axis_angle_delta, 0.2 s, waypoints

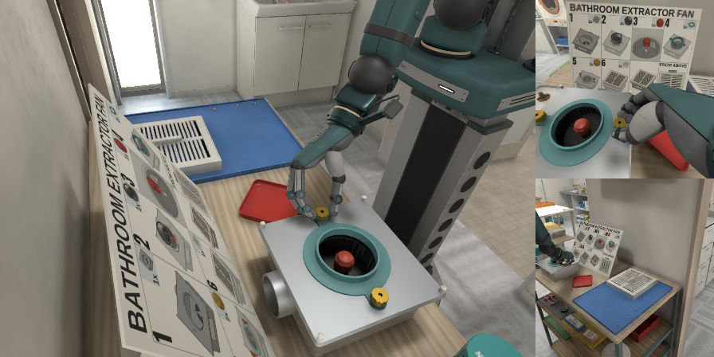R 557 236 102, 11 58 -81, 93 -34 -12, 20, tips 14 28 125, 22 63 125, 4 64 125. Base. Camera 837 544 496, -38 -67 -64, -89 45 5

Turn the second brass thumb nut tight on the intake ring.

position: 0.0 0.3 0.0; rotation: -0.66 -0.11 0.74 23.4; gripper: 2.9; thumb: 0.0 -0.4 -0.1; index: 0.0 0.4 0.0; middle: 0.0 0.4 0.0
